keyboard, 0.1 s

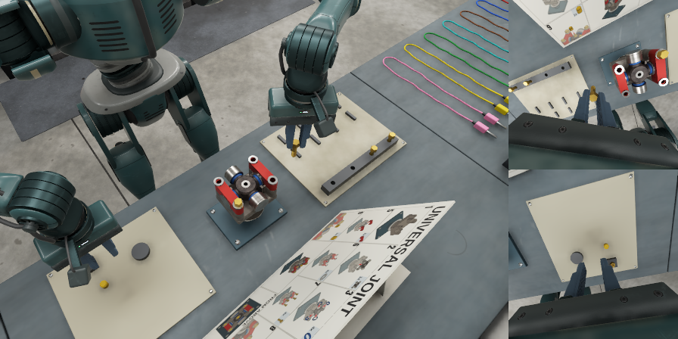R -270 600 209, 0 100 -1, -78 0 -63, 27. L 86 515 409, 1 100 0, -100 1 -7, 14. Base. Camera 716, 1 83 55, 100 -1 0

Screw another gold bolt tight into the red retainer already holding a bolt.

L> a21 r5 s8 q10 x5
